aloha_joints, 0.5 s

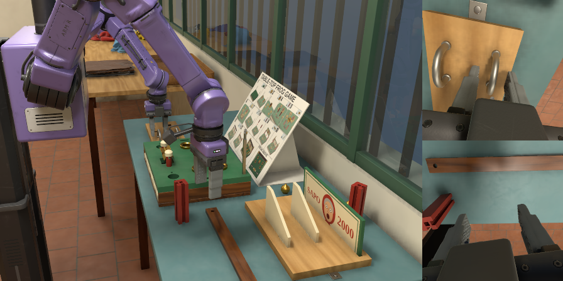R joints 160 23 -14 123 -17 -40 1, 399 -370 171, 0 0 -100, 20 -98 0, 69. L joints 131 61 17 127 -81 -59 -17, 368 301 52, 0 0 -100, -100 -2 0, 38. Torso joints 787. Base. Camera 192 -1231 653, 22 90 -38, 97 -24 0
[2.284, 1.068, 0.289, 2.216, -1.408, -1.029, -0.296, 0.41, 2.792, 0.394, -0.246, 2.145, -0.305, -0.700, 0.015, 0.74, 0.787, 0.000, 0.000, 0.000]

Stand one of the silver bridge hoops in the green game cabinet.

[2.345, 1.079, 0.273, 2.239, -1.368, -1.065, -0.300, 0.00, 2.793, 0.394, -0.247, 2.146, -0.305, -0.699, 0.015, 0.74, 0.787, 0.000, 0.000, 0.000]
